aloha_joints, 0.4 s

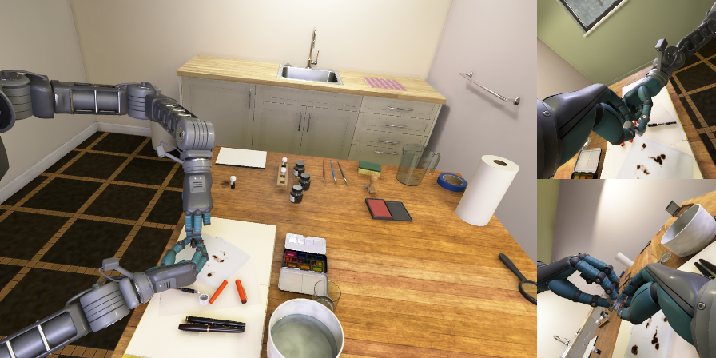R joints 7 17 -29 105 -121 16 -128, 542 26 1035, 17 98 0, 98 -17 -1, 11, tips 16 32 124, 24 58 126, 7 57 125, -10 43 56. L joints 79 36 -78 95 94 -61 -22, 543 34 1071, 0 0 -100, -24 97 0, 12, tips 16 -33 124, 24 -59 125, 7 -61 125, -10 -43 55. Torso joints 488. Base. Camera 685 -546 1594, 3 85 -53, 100 2 8
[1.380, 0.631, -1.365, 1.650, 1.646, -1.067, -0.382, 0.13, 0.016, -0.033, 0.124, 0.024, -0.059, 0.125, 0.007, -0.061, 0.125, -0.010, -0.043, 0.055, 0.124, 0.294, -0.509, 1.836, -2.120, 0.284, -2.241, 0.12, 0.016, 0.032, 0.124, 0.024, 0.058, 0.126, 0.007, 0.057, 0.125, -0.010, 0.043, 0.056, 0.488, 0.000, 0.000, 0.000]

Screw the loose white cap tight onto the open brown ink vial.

[1.370, 0.422, -1.294, 1.280, 1.941, -1.470, -1.219, 0.00, 0.017, -0.047, 0.119, 0.021, -0.050, 0.123, 0.006, -0.055, 0.123, -0.010, -0.043, 0.056, 0.124, 0.296, -0.511, 1.836, -2.118, 0.283, -2.242, 0.00, 0.017, 0.050, 0.118, 0.022, 0.048, 0.122, 0.006, 0.049, 0.121, -0.010, 0.043, 0.056, 0.488, 0.000, 0.000, 0.000]
